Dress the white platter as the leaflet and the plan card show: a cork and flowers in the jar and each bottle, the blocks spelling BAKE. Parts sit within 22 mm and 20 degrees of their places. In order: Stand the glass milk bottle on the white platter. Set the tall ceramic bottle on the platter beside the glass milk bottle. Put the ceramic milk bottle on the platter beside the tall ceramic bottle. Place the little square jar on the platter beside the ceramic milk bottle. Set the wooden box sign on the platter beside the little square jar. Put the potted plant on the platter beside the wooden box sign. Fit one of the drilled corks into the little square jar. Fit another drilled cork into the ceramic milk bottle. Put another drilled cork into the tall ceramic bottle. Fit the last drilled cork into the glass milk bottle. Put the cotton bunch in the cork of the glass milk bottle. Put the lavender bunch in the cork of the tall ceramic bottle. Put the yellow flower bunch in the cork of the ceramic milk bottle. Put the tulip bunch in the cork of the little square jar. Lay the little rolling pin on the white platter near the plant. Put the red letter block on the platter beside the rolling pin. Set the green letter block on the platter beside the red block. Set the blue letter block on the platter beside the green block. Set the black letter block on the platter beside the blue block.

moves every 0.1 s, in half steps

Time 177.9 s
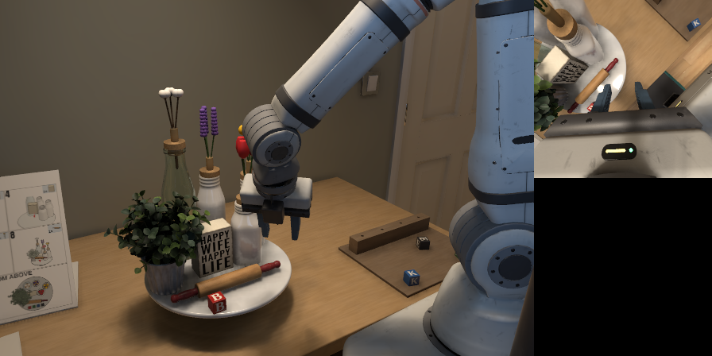C521 R510589415510591541597501475042e573474379

R602470550496562500500
R602476550496562502500
R602480550496562502500
R602484550496562502500
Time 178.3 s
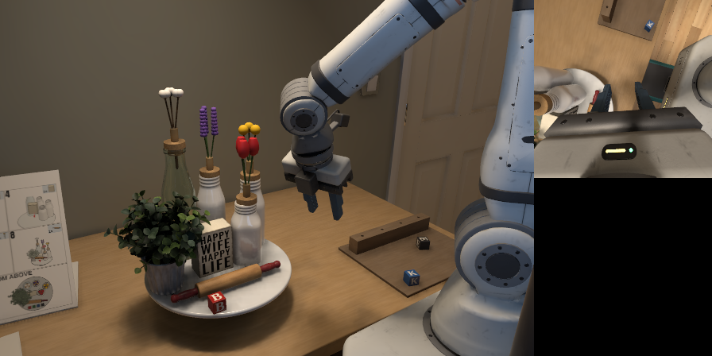C521 R532584425524592529576500436042e584473377

R602488550497562503500
R602494550497562503500
R604498549497560503500
R602504550498560505500
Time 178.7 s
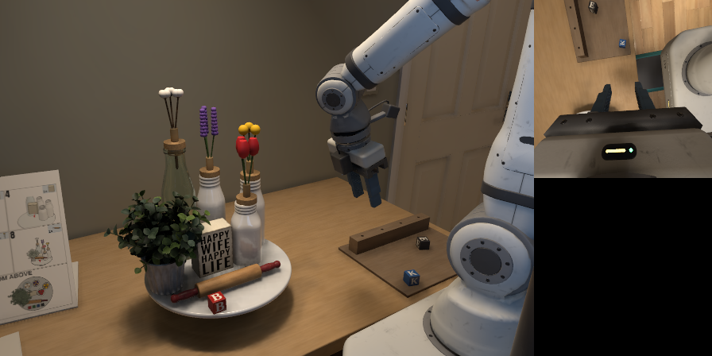C521 R553582435530594513541500409042e588474373

R600506551499562507500
R600512551499562507500
R598518550501560506500
R596524550503560505500
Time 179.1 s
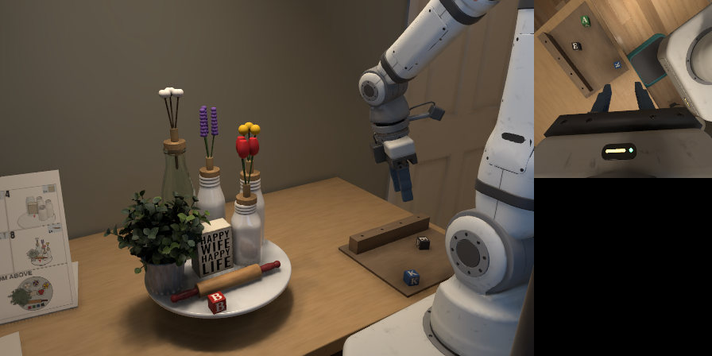C521 R574585446526596499497500400042e584473376

R595528549503560505500
R593534549503560507500
R592538550503560507500
R589546549505560506500
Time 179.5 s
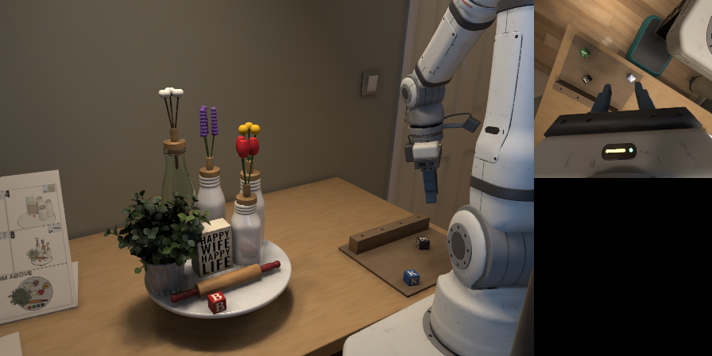C521 R593591456517598490455499411042e584474391

R586552548507560506500
R584558547510560507500
R579564547510560507500
R575572547510560507500
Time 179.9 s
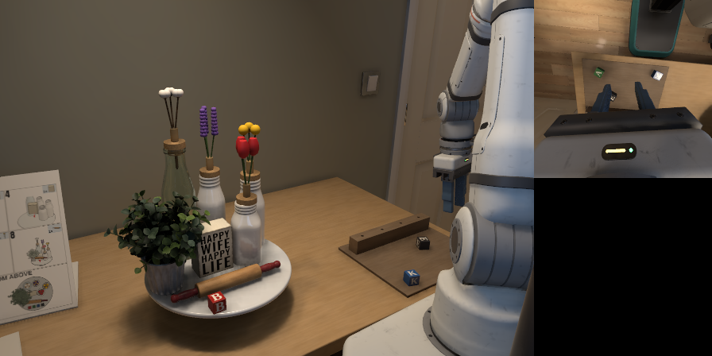C521 R610603466507599490421499439042e592479409

R569578545511560504500
R560586540512560503500
R551590534512558503500
R534580522512546501500
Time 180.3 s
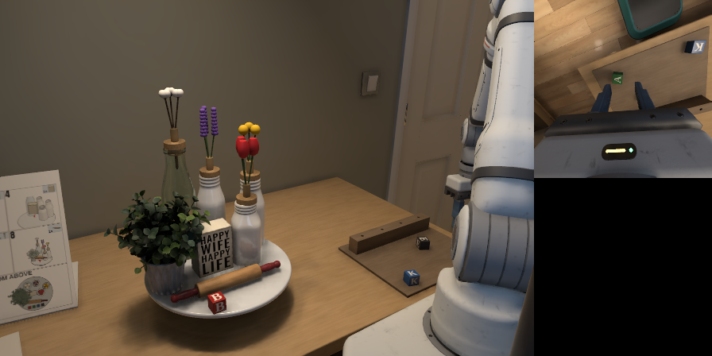C521 R623621475500600496402499478042e603488425

R518562511508532498500
R506536504504518498500
R503512501502506499500
hold
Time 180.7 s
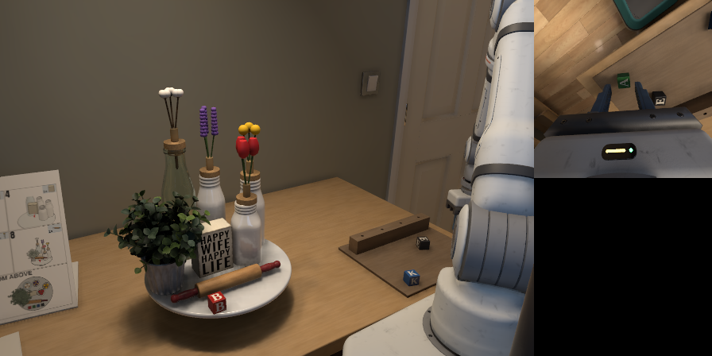C521 R625629477500600500400500493042e607492431

hold
hold
hold
hold
R498518501500498500500
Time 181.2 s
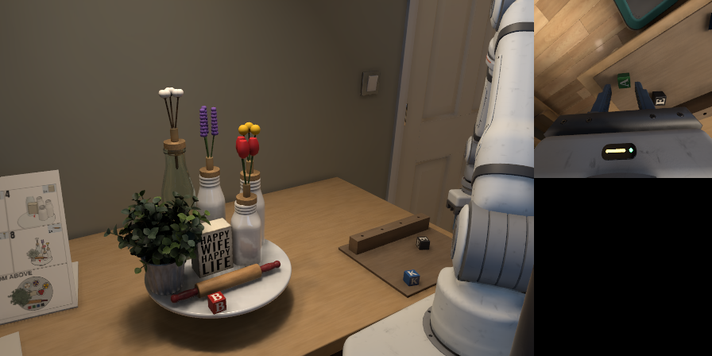C521 R625629477500600500400500493042e607492431

R496536502500496500500
R499542503500496500500
R498540501
R500534500
